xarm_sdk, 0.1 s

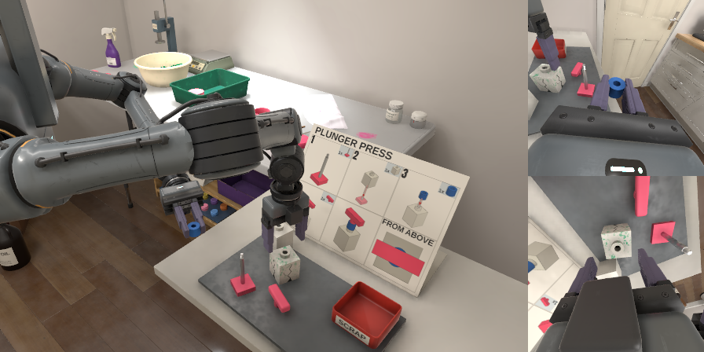R 541 -155 112, 0 0 -100, -99 -14 0, 76. L 345 -89 151, 7 -96 -26, -100 -7 0, 26. Base. Camera 246 -804 741, 30 79 -54, 94 -35 0
right.set_servo_cartesian([541.2, -154.7, 112.1, -179.9, 0.0, -82.0])
right.set_gripper_position(687)
left.set_servo_cartesian([344.5, -88.6, 150.7, -179.3, -75.2, -86.5])
left.set_gripper_position(236)
base.move(0.0, 0.0, 0.0)

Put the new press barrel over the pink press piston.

right.set_servo_cartesian([550.5, -115.4, 122.1, -179.9, 0.0, -76.5])
right.set_gripper_position(710)
left.set_servo_cartesian([344.7, -88.5, 150.7, -179.4, -75.1, -86.4])
left.set_gripper_position(2)
base.move(0.0, 0.1, 0.0)
